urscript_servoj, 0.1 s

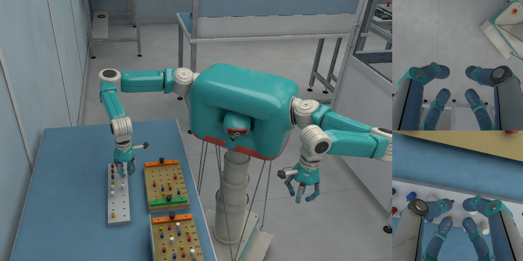R joints 75 71 -74 107 92 -82 47, 449 -311 85, -1 1 -100, 100 9 -1, 23, tips 0 -18 123, 18 0 123, 0 18 123, -18 0 123. L joints 77 81 -51 108 -76 104 -42, 418 353 243, 1 0 -100, 0 -100 0, 32, tips 0 22 123, 22 0 123, 0 -23 124, -23 0 123. Torso joints 410. Base. Camera 1323 415 1045, -74 -36 -56, -46 89 4
servoj([1.3122, 1.2418, -1.2884, 1.8676, 1.6123, -1.4248, 0.8129]) # right
rq_move(209) # right
set_thumb([0.000, -0.018, 0.123]) # right
set_index([0.018, 0.000, 0.123]) # right
set_middle([0.000, 0.018, 0.123]) # right
set_ring([-0.018, 0.000, 0.123]) # right
servoj([1.3513, 1.4094, -0.8894, 1.8897, -1.3214, 1.8149, -0.7324]) # left
rq_move(190) # left
set_thumb([0.000, 0.022, 0.123]) # left
set_index([0.022, 0.000, 0.123]) # left
set_middle([0.000, -0.023, 0.124]) # left
set_ring([-0.023, 0.000, 0.123]) # left
set_torso([0.410])
set_base([0.000, 0.000, 0.0000])

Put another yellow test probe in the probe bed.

servoj([1.3050, 1.2579, -1.3047, 1.7376, 1.6254, -1.4101, 0.6638]) # right
rq_move(208) # right
set_index([0.019, 0.000, 0.123]) # right
set_middle([0.000, 0.019, 0.123]) # right
servoj([1.3523, 1.4087, -0.8896, 1.8889, -1.3214, 1.8160, -0.7322]) # left
set_thumb([0.000, 0.023, 0.123]) # left
set_middle([0.000, -0.023, 0.123]) # left
set_base([0.000, 0.000, -0.0004])
